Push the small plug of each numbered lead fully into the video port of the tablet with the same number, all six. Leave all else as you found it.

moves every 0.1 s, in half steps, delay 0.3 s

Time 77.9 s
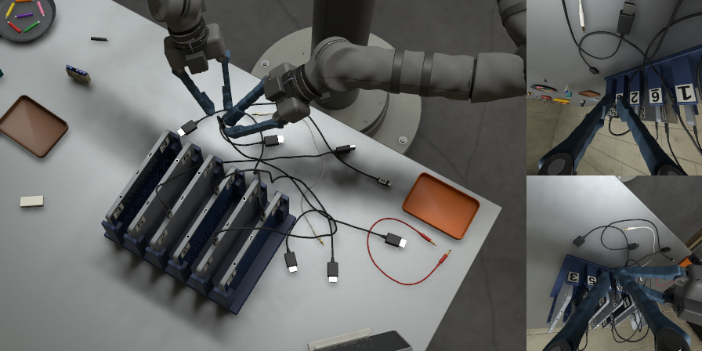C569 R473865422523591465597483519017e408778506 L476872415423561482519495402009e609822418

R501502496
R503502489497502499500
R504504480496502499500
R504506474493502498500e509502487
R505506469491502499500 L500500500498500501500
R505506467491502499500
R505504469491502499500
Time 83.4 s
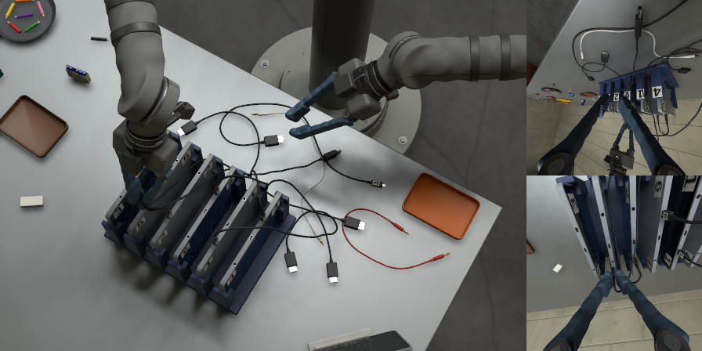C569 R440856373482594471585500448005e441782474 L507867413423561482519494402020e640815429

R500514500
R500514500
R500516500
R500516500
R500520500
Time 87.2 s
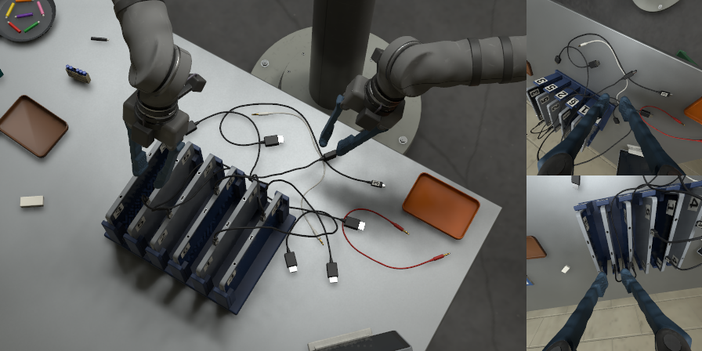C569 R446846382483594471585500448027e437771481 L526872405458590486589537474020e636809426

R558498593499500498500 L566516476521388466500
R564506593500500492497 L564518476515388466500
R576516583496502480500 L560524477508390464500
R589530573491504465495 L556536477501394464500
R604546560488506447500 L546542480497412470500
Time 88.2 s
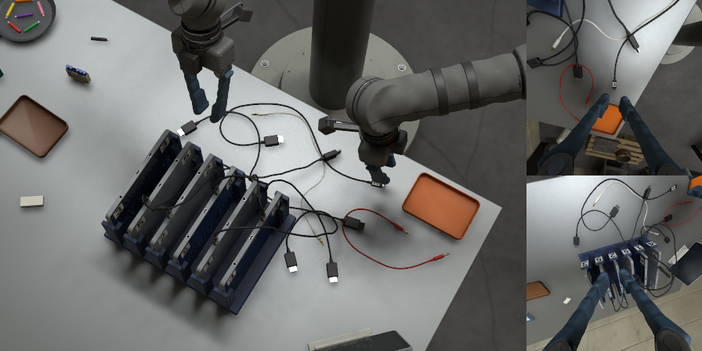C569 R473846411504593464581476446020e420765499 L550883396516599495532500595020e620806420

R594542534491504438500
R568530525493502452500
R540516515495500470500
hold
R507504502
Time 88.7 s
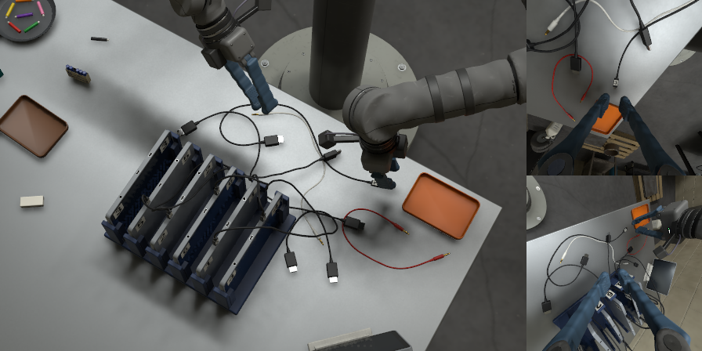C569 R497858419547576454554435447017e406788504 L552886395520598495524500597020e618808419

hold
hold
hold
L500512500
L500526500
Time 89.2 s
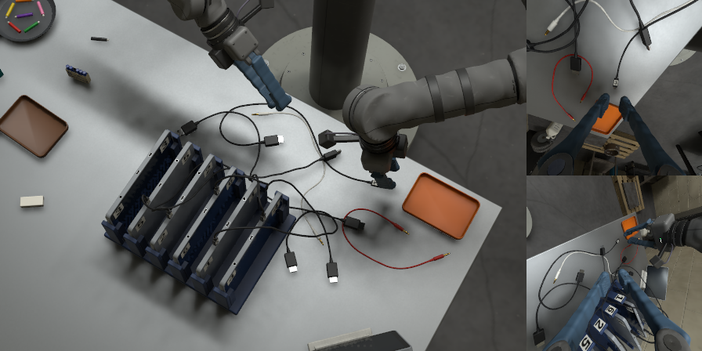C569 R502860421556568453545427448017e404795505 L552886395520598495524500597020e618808419

L500544500
L500554500
L500552500
L499544498
L500532500
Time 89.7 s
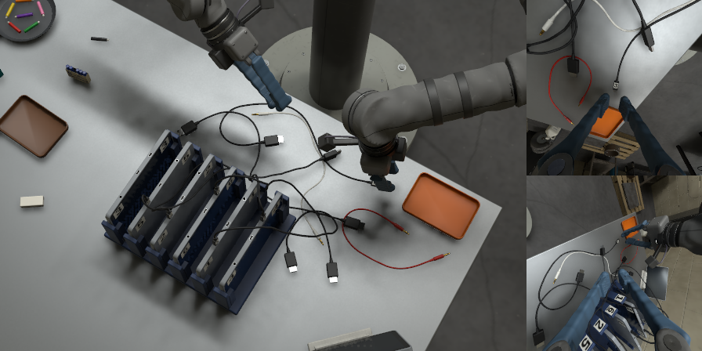C569 R502860421556568453545427449017e404795505 L552891395520598495524500597020e618809419

L498522501
L498512501
L498504501498500501480
L500504500
hold
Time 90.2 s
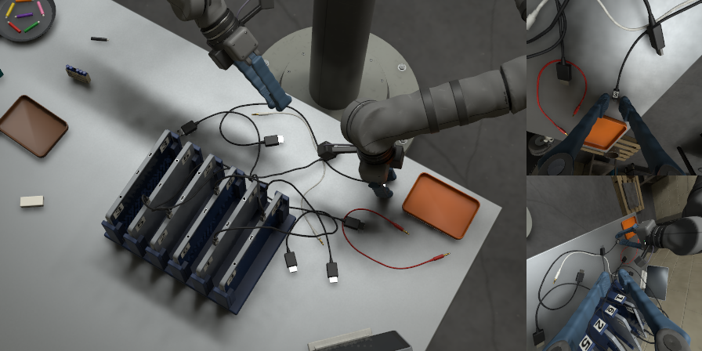C569 R502860421556568453545427449017e404795505 L552898395520598495524500597020e617814419

hold
hold
hold
hold
L501496502
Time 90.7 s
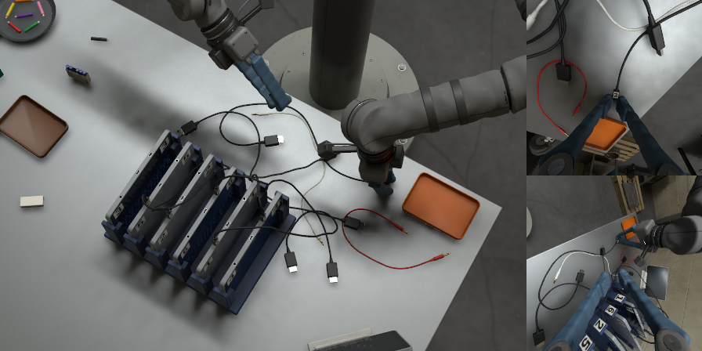C569 R502860421556568453545427449017e404795505 L552898395520598494524501597010e617814419

L502490508
L512482526
L521476548503500501500
L522472579509504508500
L514468600517506514500
L491456601523510520500
L466446588529512525500
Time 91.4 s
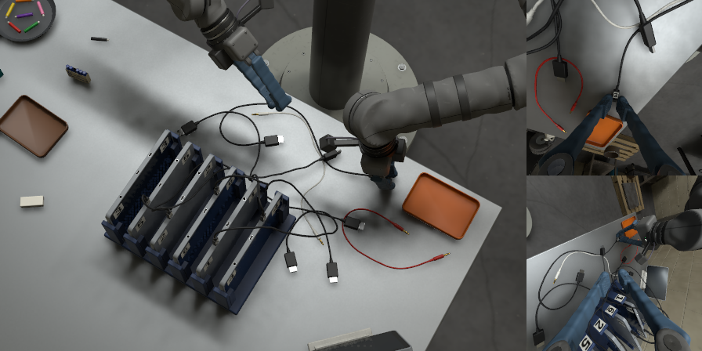C569 R502860421556568453545427449017e404795505 L554896399520598494524501597009e620813420

L439430559532512528500
L417420530532512528500
L399420500530512528500
L387430480528512531500
L375448461530514535500
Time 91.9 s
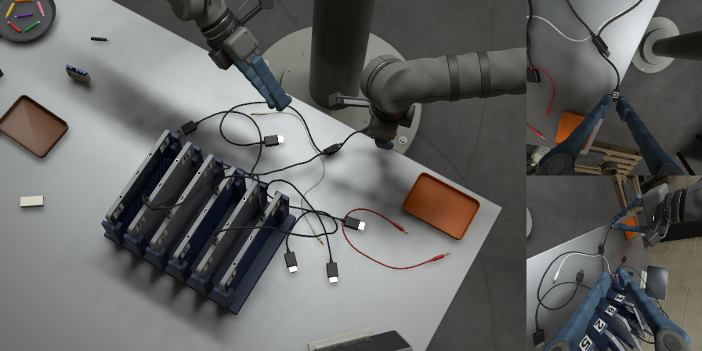C569 R502860421556568453545427449017e404795505 L552888415508600505530493595009e629812423

R501500497 L365464448530514537500
R508502491 L360478441529514539500
R516508483 L367486441526512538500
R524514470 L392490450520508531500
R527520458 L421494462514506525500
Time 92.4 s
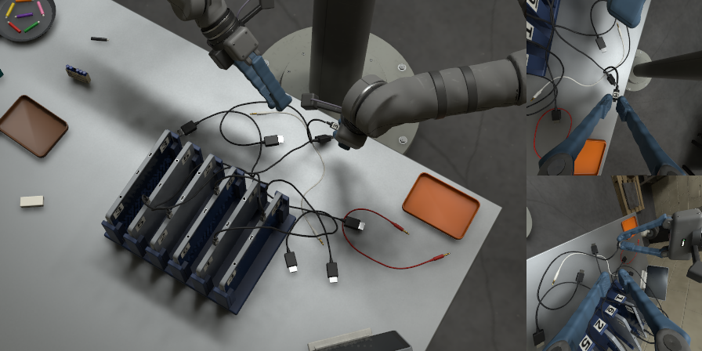C569 R502860421556568453545427449017e404795505 L528874413487595529543479588009e616812419

R519520454 L454498479
R507518456 L478500490502500508500
R498514465e515504481
R492512475
hold
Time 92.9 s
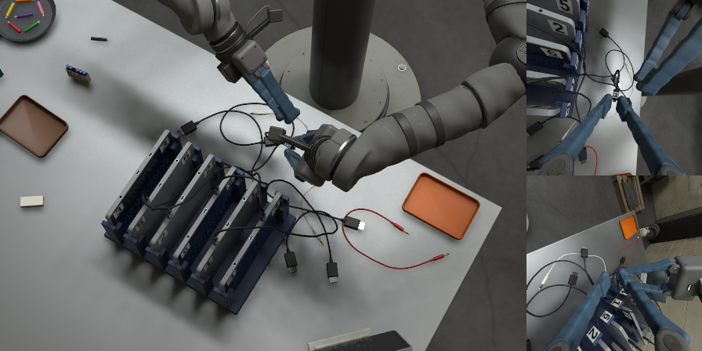C569 R506863415556568453545427448017e408797498 L507871403471585544554476581009e598816416

R496502493
hold
hold
hold
R498502494
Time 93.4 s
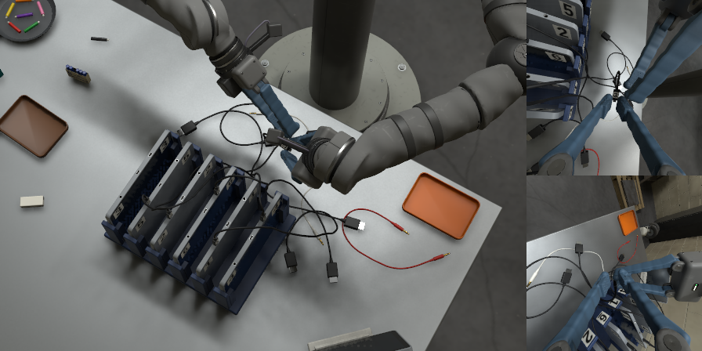C569 R505865410556568453545427448017e410798496 L506871403470585544553477581009e598817416

R496506489
R492510481
R489512476500498500500
R485514473
R485514473
R489514476
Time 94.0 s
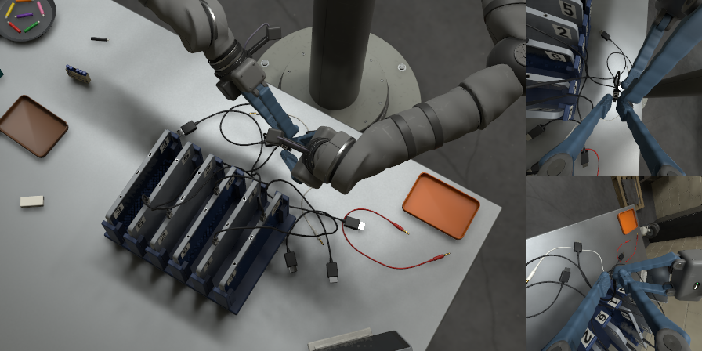C569 R505865409556568453545427449017e410799495 L506871403470585544553477581009e598817416

R490510480
hold
R496504493500500500483
hold
hold
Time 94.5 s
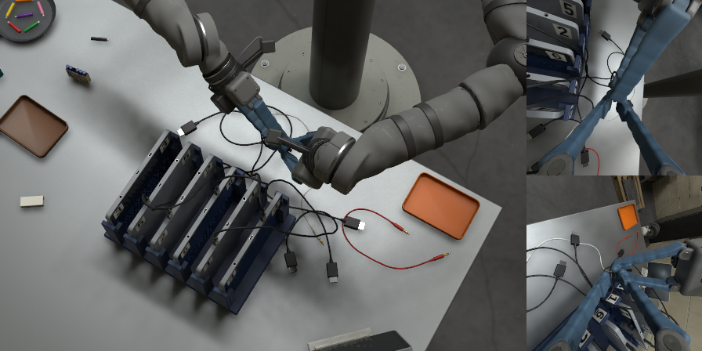C569 R502868404557568454546427449017e411802494 L506871403470585544553477581009e598817416

hold
hold
hold
L500500500500502500511
hold
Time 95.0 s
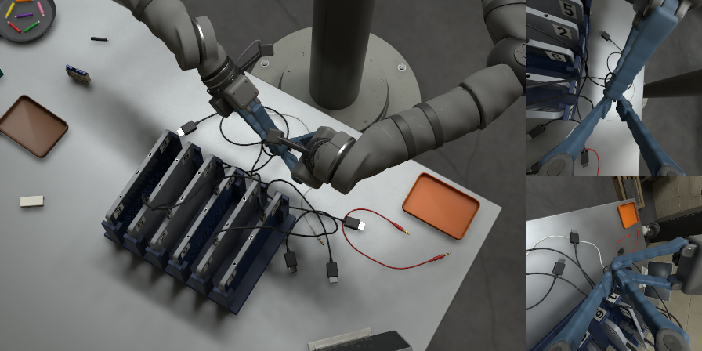C569 R502869403557568453546427449005e411803494 L506871403470585544553477581010e598817416

hold
L500500500500500500500
L502500499
L509502495
R498500501 L522504489
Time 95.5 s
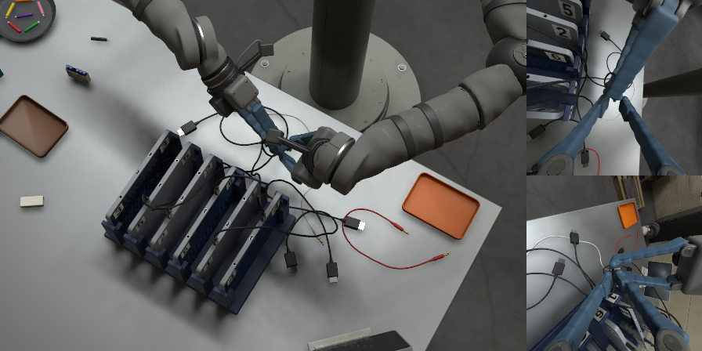C569 R502869403556568453546427449005e411803494 L506871403471585544554477581021e597817416

R484496503502498506500 L548498479
R466490506505498515500 L575488471
R436478511508496531500 L601470467
R409470518512496545500 L613456467
R385462521515494556500 L602454473
R371458523517492562500 L578462480
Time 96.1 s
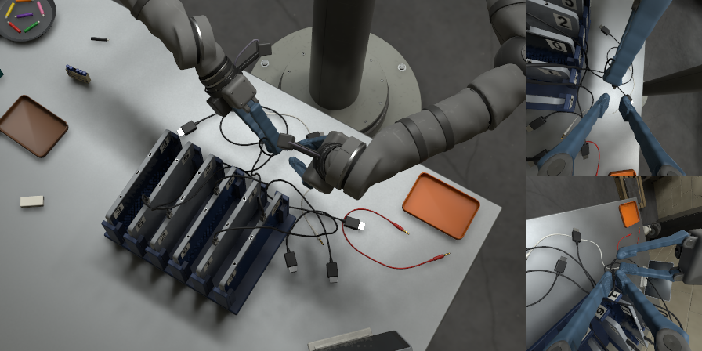C569 R500868403555570454548429449005e411801494 L512871400470585544554477581021e602816417

R365454525520492565500e532384509 L546476488
R363454525523492566500
R365452525524492566500
R367456518523492562500
R379464502520492552500
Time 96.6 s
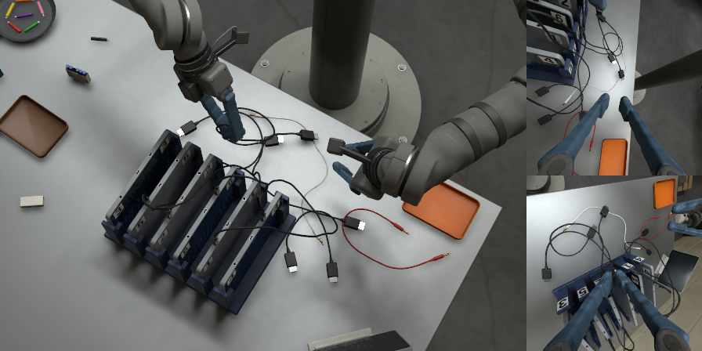C569 R478861407528588463571455447005e412783497 L531863395470585544554477581021e616811419

R394476481515494541500
R413494456510496526500
R431508440
R449518438
R463520447
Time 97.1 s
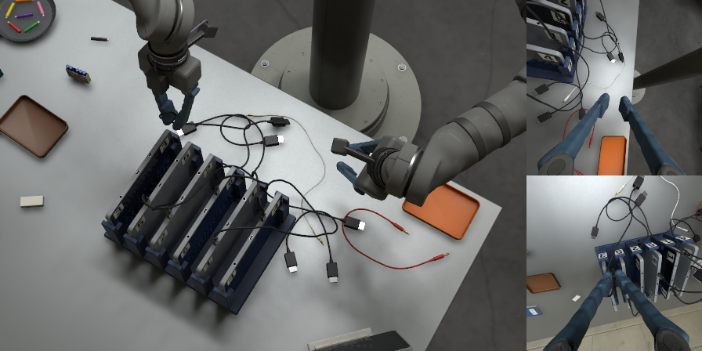C569 R452853409493597477585493448005e421767497 L532863395470585544554477581021e616810419

R476518463499500503500
R485514478
R492508488
R496504495
hold
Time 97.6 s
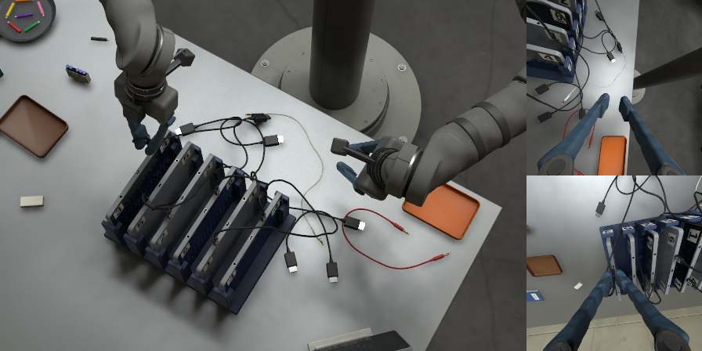C569 R442856398488597480585500448005e426772489 L532863395471585544554477581021e616810419

hold
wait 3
R500502500
R503508503498500501500
R503514503
R503516503
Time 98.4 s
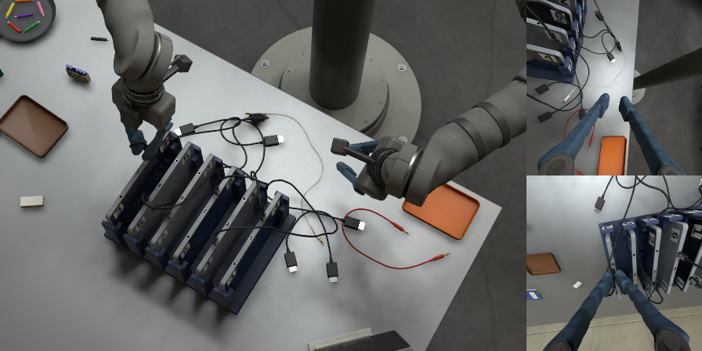C569 R441857397487597479585500448005e426773488 L532863395470585544554477581021e616810419

R501516502
R501514502
R500514500
R500514500
R500516500
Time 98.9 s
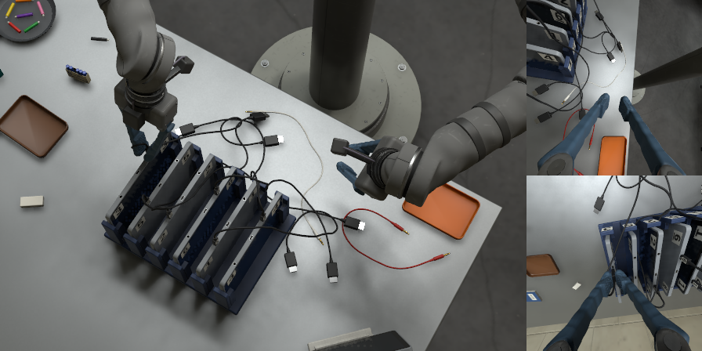C569 R441859397487597478585500448005e426774488 L532863395470585544554477581021e616810419

R500516500
R500520500
R500522500
hold
R500520500
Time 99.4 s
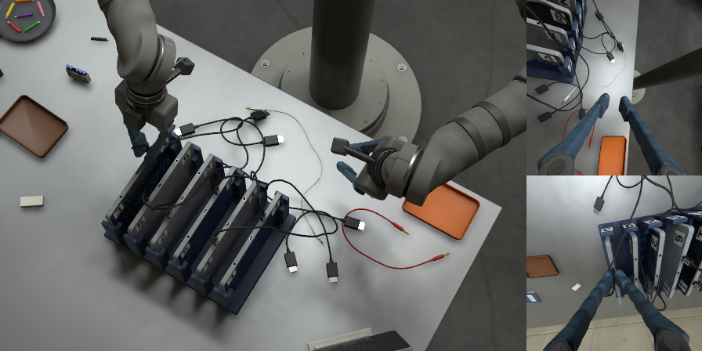C569 R441860397487597478585500448005e425774488 L532863395470585544554477581021e616810419

R500520500
R500522500
R500520500
R500520500
R500522500
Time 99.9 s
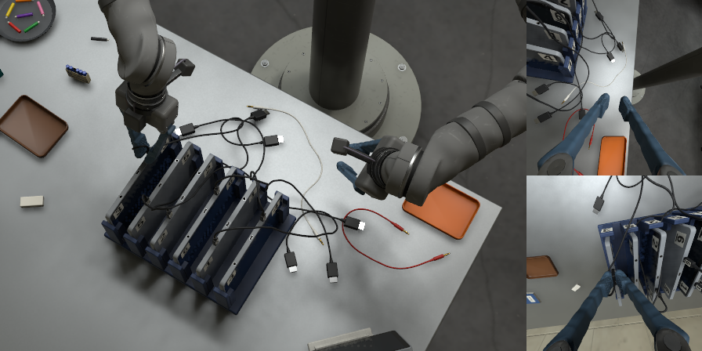C569 R441862397487597478585500448005e425775488 L532863395470585544554477581021e616810419

hold
hold
R500510500
R500502500502498499521
R500500500
R500500500500500500500
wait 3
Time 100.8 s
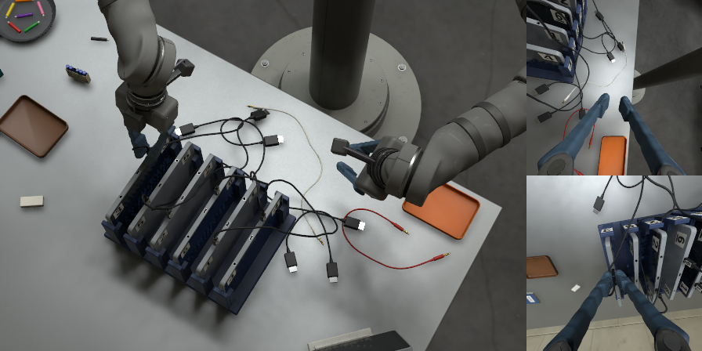C569 R441862397487597478586500449005e425775488 L532863395470585544554477581021e616810419

L500502500
R502498506 L502512493496496499500
R506496513 L503524482491492499504
R514492525 L506546465484486496500
R518484532 L506566452475480495507
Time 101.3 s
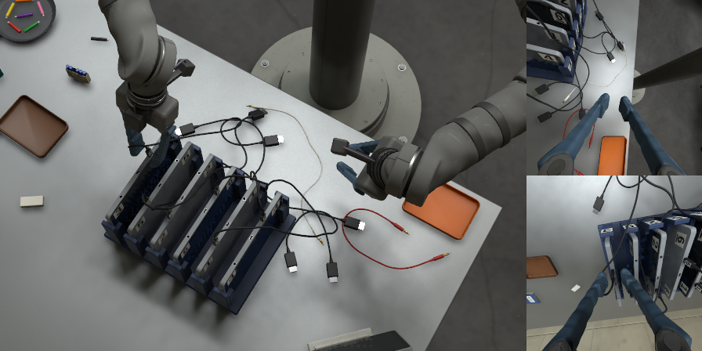C569 R441862397487597478586500448027e425775488 L532863395470585544554477581021e616810419

R518464532 L509584441469474495500
R516442526 L510590436467472495508
R512420517 L508592439470474497500
R509410514 L504590446477478499500
R511416524 L500584460483484499500
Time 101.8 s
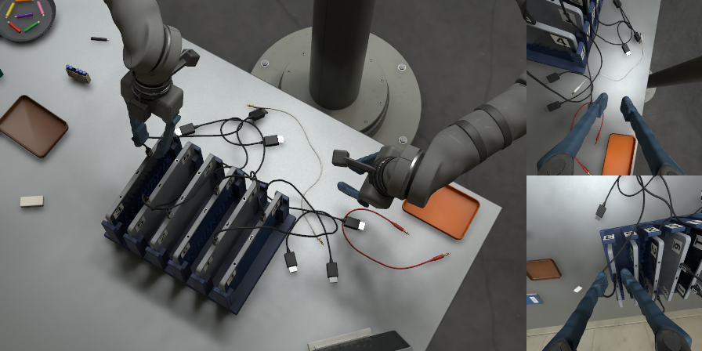C569 R443859402487597478586500448027e424772491 L533873388469590531545485588028e619814420

R518432545 L500576473
R517458576 L498562486
R507478605502500499503 L500548492
R485492626 L499532496
R467498631 L499520498
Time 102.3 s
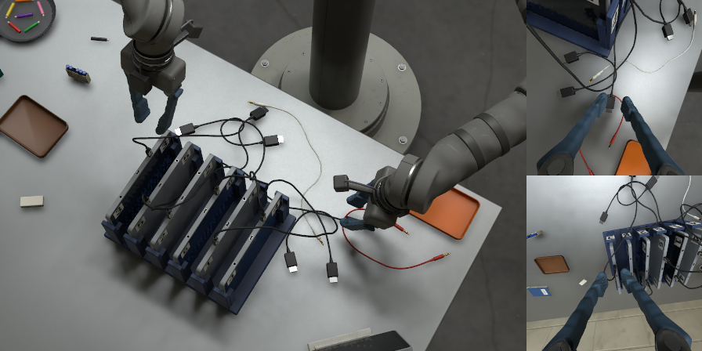C569 R446843407487597478586500448027e424763497 L534890378467594512531499595029e620822421

R461502612
R468502585 L500504500498500501471
R480502550502500499500
L500500500500500500500
hold
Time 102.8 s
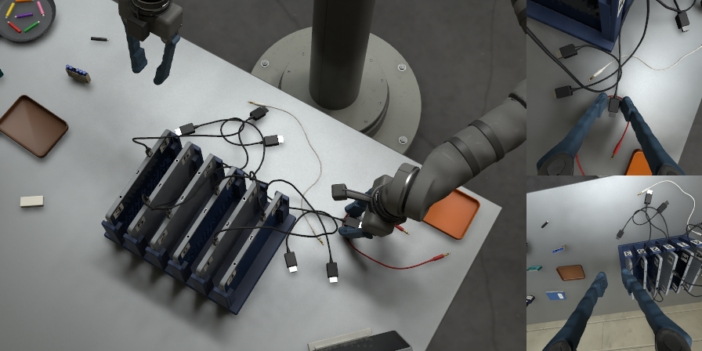C569 R443840430487597478586499448030e413759516 L534897377467594511531500595029e619825421

L500500500
hold
hold
hold
hold
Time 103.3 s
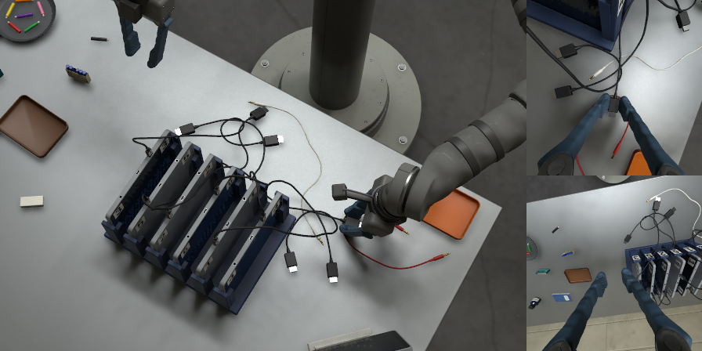C569 R441840436487597478586500448030e410759522 L534898377467594511531500595019e619825421

hold
L497492503500498500500
L492486509500496500500
L481482520500488500500
L470484532500482500500
L464492540500478500500
L463500543500478500500
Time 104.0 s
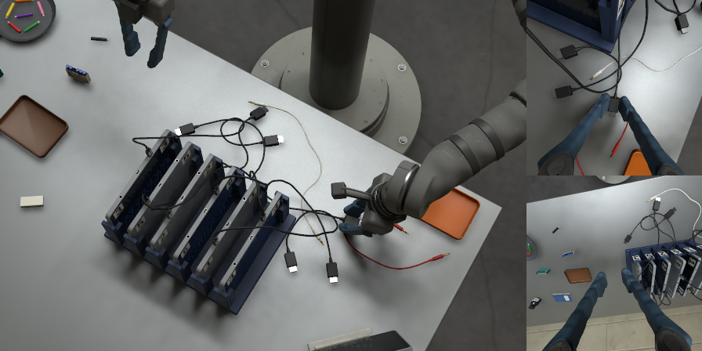C569 R441840436487597478586500448030e410759522 L533896377467594510530500596019e620825421

L471510534501482502500
L481516520
L499516503501498502500
L512512490500504500500
L525506480500510500500
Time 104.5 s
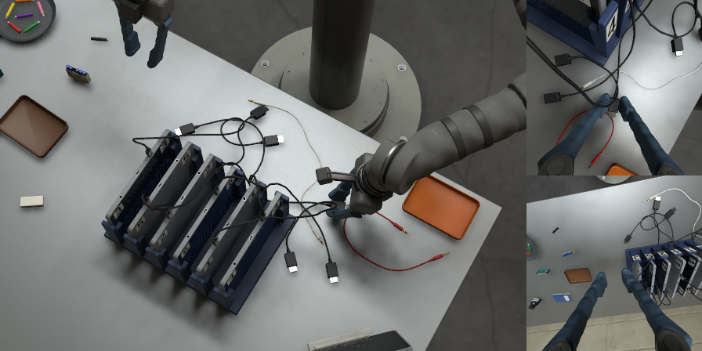C569 R441840436487597478586500448030e410759522 L527896385466594505516500599019e621826422

L533502471500516500500
L540500467500518500500
L539500465500520500500
L535500470499516498500
L528500477499514498511
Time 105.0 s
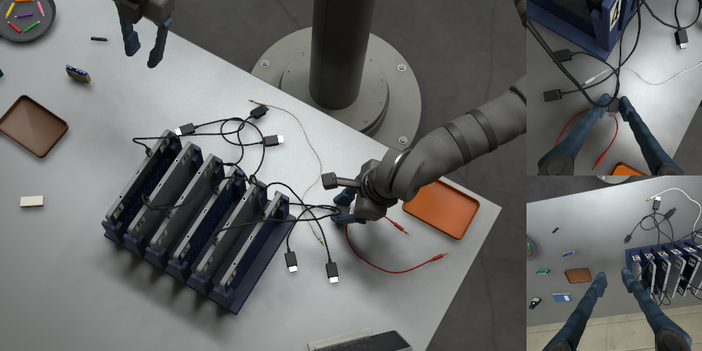C569 R441840436487597478586500448030e410759522 L530898382466594507521500598019e621827422

L516500485
L508500493500504500500
hold
hold
L500500500
